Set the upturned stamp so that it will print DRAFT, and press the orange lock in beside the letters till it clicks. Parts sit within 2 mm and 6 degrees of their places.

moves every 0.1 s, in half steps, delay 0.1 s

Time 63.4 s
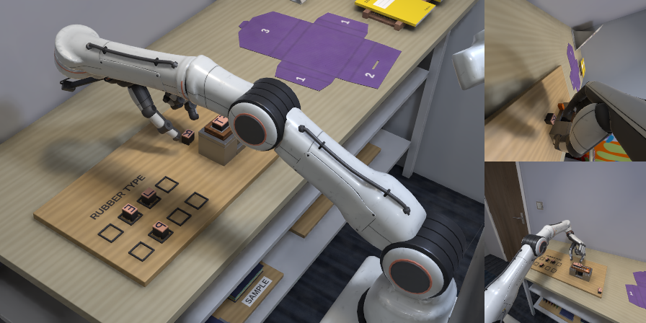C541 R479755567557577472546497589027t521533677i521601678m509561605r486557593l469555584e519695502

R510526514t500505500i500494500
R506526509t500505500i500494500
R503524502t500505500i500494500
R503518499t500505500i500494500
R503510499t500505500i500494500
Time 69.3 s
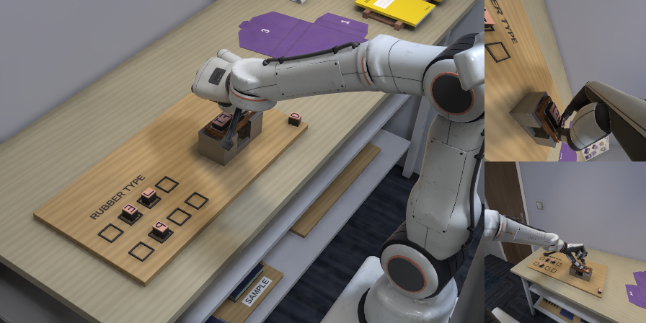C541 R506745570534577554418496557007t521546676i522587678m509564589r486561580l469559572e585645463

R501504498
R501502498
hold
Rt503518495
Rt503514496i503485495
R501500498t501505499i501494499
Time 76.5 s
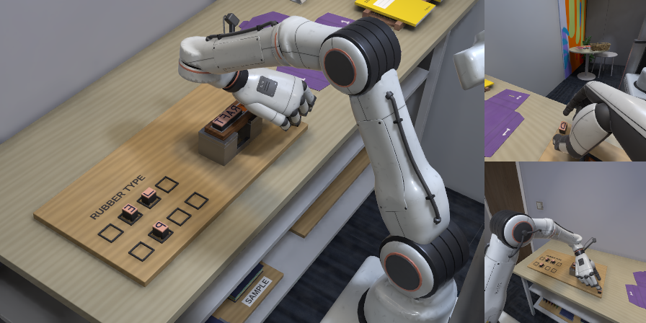C541 R537754587525579557593497463032t521530676i521604678m509561605r486557594l470555584e554659495

R501498498
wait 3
R508502498t500505500i500494499
R514508497
R517518499500502500500i500494500
R517526499t500503500i500496500
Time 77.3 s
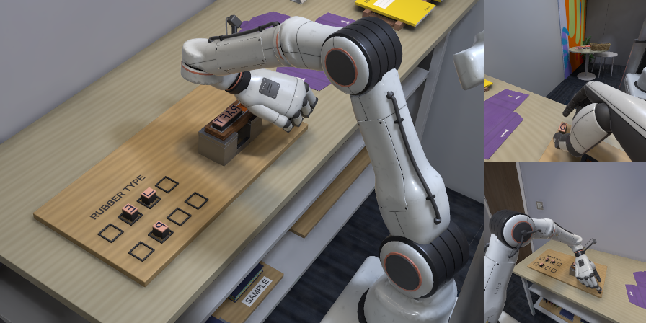C541 R539756587525579557593497463025t521534676i522599678m509561605r486557594l470555584e554659495

R513526499t500503500i500496500
R507522497t500503500i500495500
R502516497t500504500
R501512498t500504500i500496500
Rt500504500i500495500
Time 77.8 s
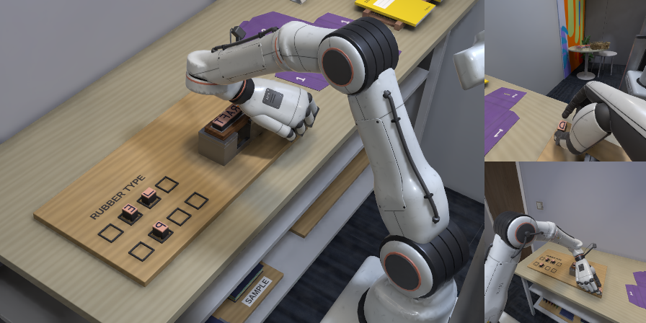C541 R541762587526578557593497462017t522539676i522593678m509562605r486557594l470555584e553661497

Rt500504500i500495500
Rt500504500i500495500
Rt500504500i500494500
Rt500504500i500494500
Rt499500500i500498500
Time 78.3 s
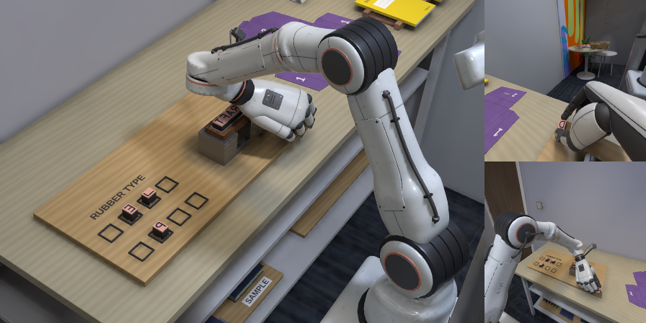C541 R541762587526579556593497462009t522544677i522587679m509562605r486557594l470555584e553661497

Rt500507498i501493497m500500498r499501498l500500499
Rt501514496i502486495m500500495r500500496l500500496
Rt502519494i503482493r500500496l501500496
R501492498i503483494m500500495r500500496l501501496
R501484498t502519495m500500496r500500496l501501496
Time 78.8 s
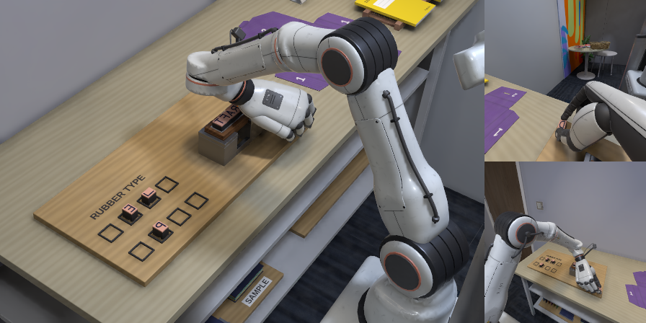C541 R541762587526579556593497462008t521545676i522585678m509562601r486557590l470556581e553661497

R503474499500492500500m500500496r500500496
R504466498500484500500m500500496r500501496l500501497
R505460496500474500500m500500496r500501496l500501497
R507458497500468500500m500500496r499501496l500501497
R507458497500464500500m500500496r499501496l500501497
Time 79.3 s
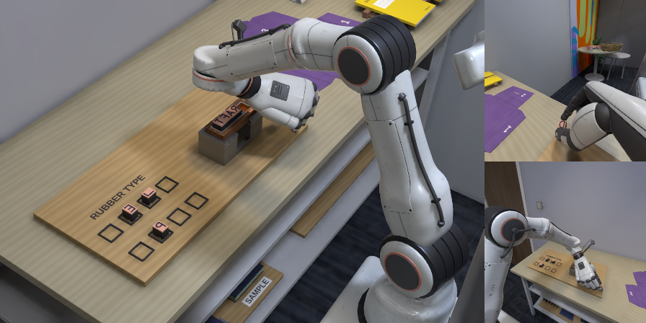C541 R541754587517579559597497477008t521545676i523585678m509562595r486557584l470558576e558656491

R507460497500464500500m500500496
R504462498500466500500
R504462498500466500500m500501497r500502499l500501499
R502464497500466500500
R501464498500464500500
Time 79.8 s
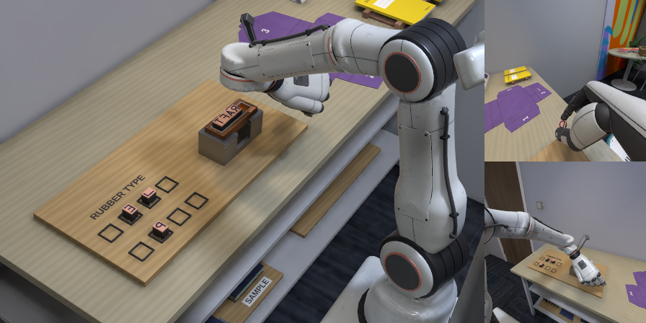C541 R541744587496579561599497511008t521545676i523585678m509563589r486559580l469559573e573648477

R499466497500464500500m500501500r499502499
R498466496500464500500
R495468497502464501500
R493470496502466501500
R492470497500464500500
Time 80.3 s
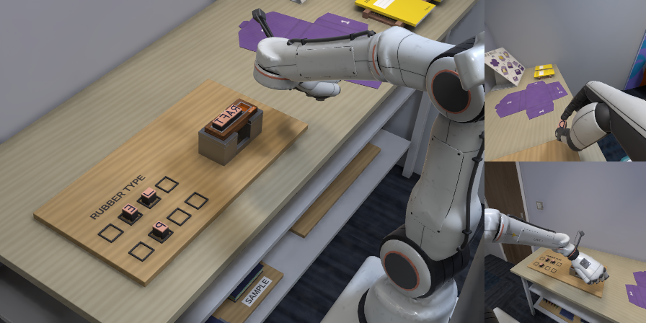C541 R538734586473579556588497547008t521545676i523586678m509564589r485561580l469559573e589645460

R492470497500464500500
R491472496500464500500
R488474497500464500500
R486476496499464502500
R485476497499466502500
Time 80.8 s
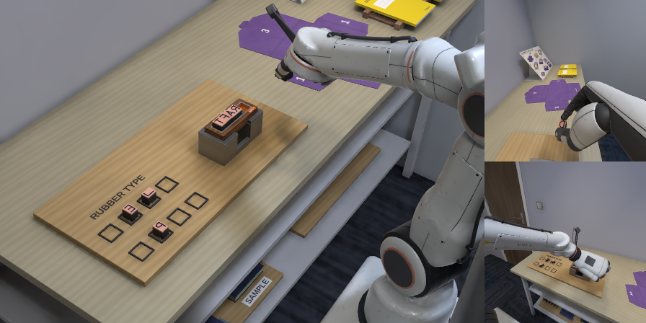C541 R534728585457579544569497572008t521545676i523586678m509564589r485561580l469559573e596646450

R485478497500466500500
R485480497500466500500
R487484498500472500500
R488484499502478501500
R489490498499482502500
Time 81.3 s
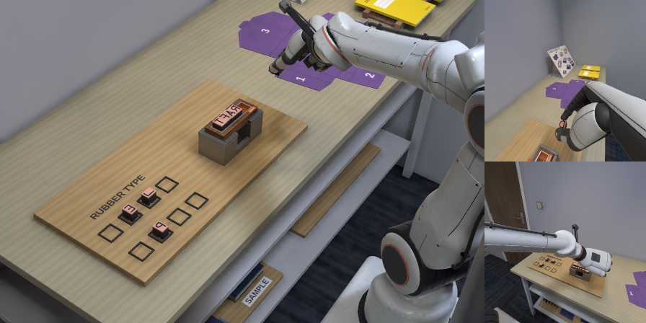C541 R529722583446579529543497590008t521545676i523586678m509564589r485561580l469559573e596647444

R491492499499486502500
R496496499500492500500t503518495
R498498499
hold
hold
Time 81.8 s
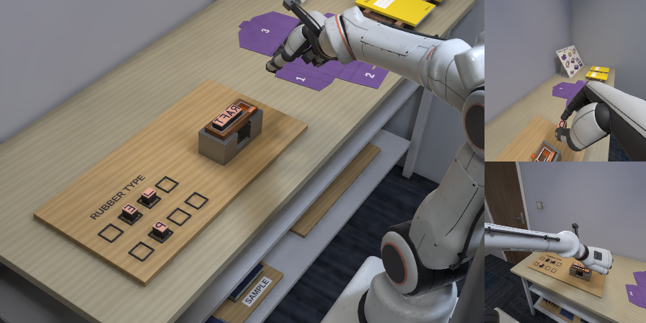C541 R528721583444579525537497593008t522545676i523586678m509564589r485561580l469559573e596647444

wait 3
R500500500
hold
hold
R498500499500498500500
R498500499500496500500
R496498499500494500500
R496494499500490500500
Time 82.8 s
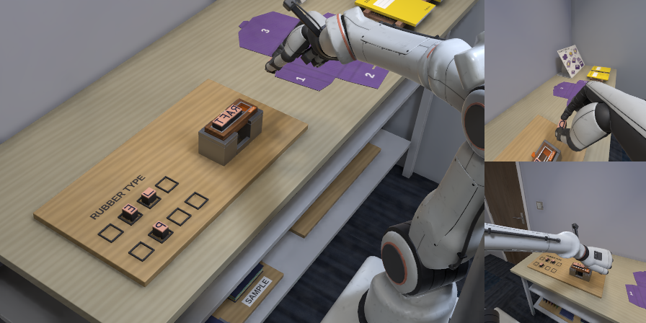C541 R527721583443579524535497594008t522545676i523586678m509564589r485561580l469559573e596647444

R494492498500486500500
R489492498499484502500
R487492498499484502500
R488492499500482500500
R487492498500478500500
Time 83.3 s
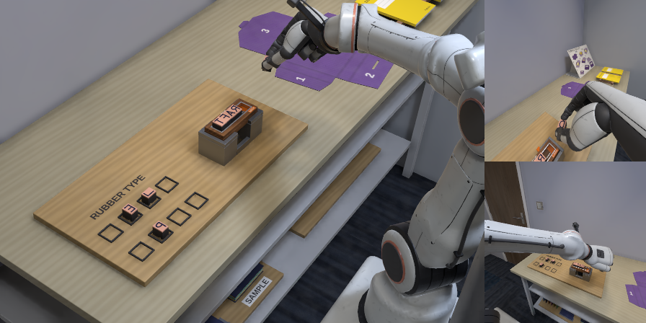C541 R524719582440579514520498598008t522545676i523586678m509564589r485561580l469559573e594646445

R485490497500476500500
R479490496500472500500
R474492495502468501500
R472496496501466503500
R472498496499464502500
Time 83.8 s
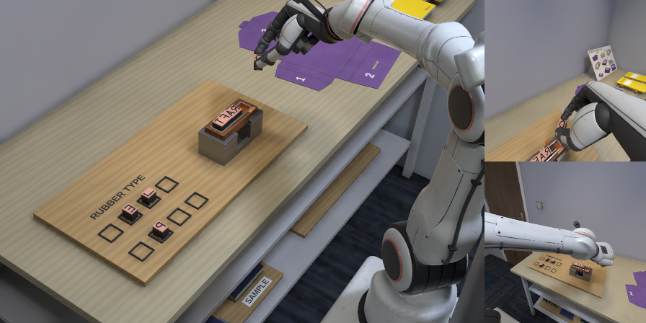C541 R518717580439579498493497600008t522545676i523586678m509564589r485561580l469559573e591645452

R472506496500462500500
R473516497499462502500
R479526498499462502500
R484530499499462502500
R488534499499462502500
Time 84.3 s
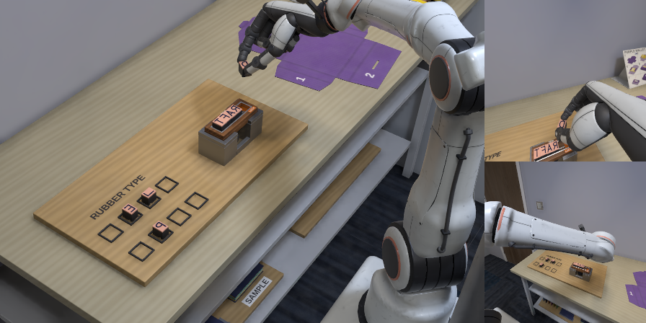C541 R512721578443579478462497592008t522545676i523586678m509564589r485561580l469559573e587645465

R493536500499464502500
R494538501499464502500
R496540502500462500500
R498542503500462500500
R498540503499464502500
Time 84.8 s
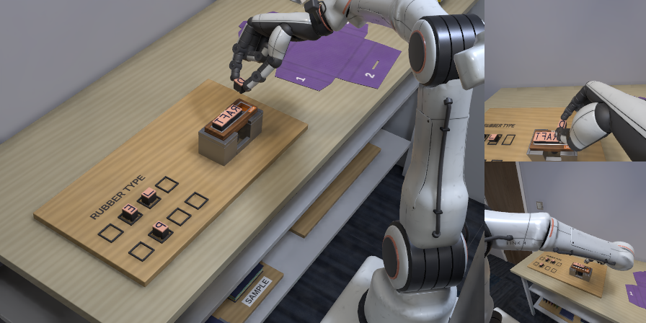C541 R510732578454579460431497573008t522545676i523586678m509564589r485561580l469559573e584648485

R499534502499470502500
R499528502498478499500
R500522500500488500500
R499514497499496502500
hold
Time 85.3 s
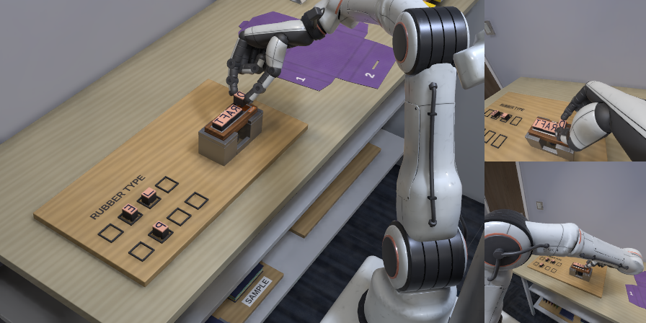C541 R510740578463579450418497557008t522545676i523586678m509564589r485561580l469559573e581654500

R501500498
hold
hold
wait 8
R502498497501500498500
R502500497
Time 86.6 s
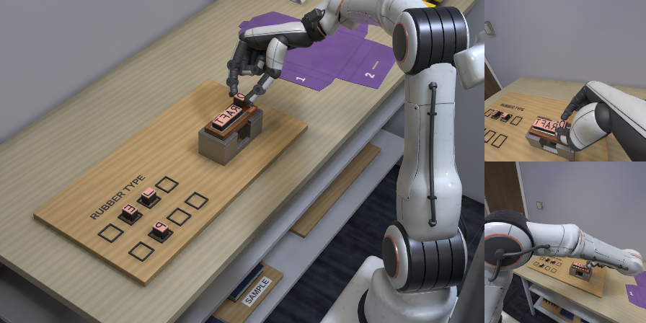C541 R510741578463578450418497557008t522545676i523586678m509564589r485561580l469559573e581655501

R502504494503500499500
R502508494504500498500t503519494i502483495
R502508494504500498500
R501508496
R499508494
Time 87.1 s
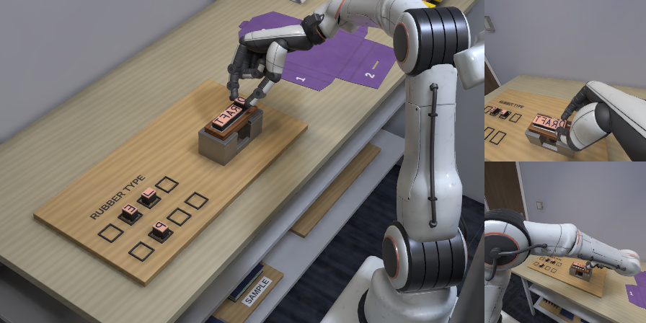C541 R511743577464580452418497557008t523546676i522586678m509564589r485561580l469559573e581654499

R499508494
R498508496
R499510497t502516495
R501508496
hold
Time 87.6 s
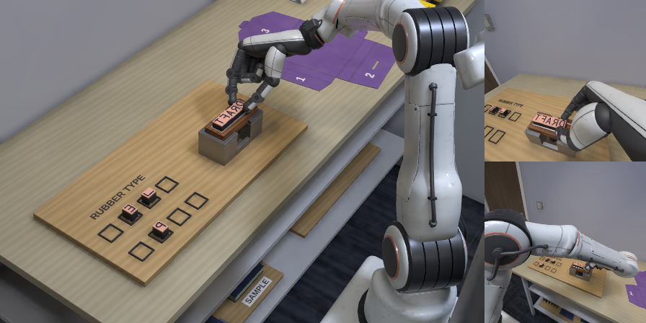C541 R510745577464580452418497557008t523547676i522587678m509564589r485561580l469559573e581654500

hold
Rt501512497i502485496
Rt501504499i501495499
Rt500499500i500501500
Rt500499500i500501500
R501498498t500498500i499502500
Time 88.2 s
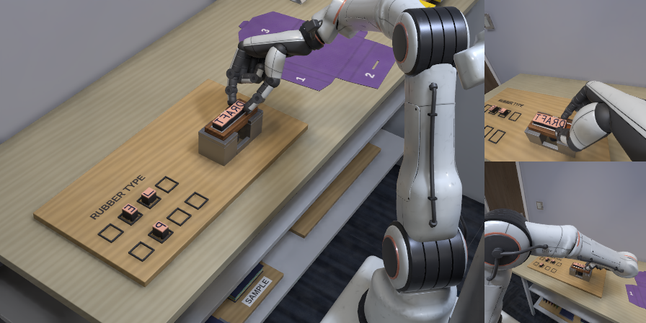C541 R510745577464580452418497557010t523545676i522589679m509564589r485561580l469559573e581654500

Rt500498500i499502500
Rt500494500i499507499m500499502r500499502l500499502
R499496497t500491500i500508499m500501505r500500505l500500504
R499492497t499494500m500499507r500498505l501497507
R501488498501502498500t499497500m500496508r500498509l502496506
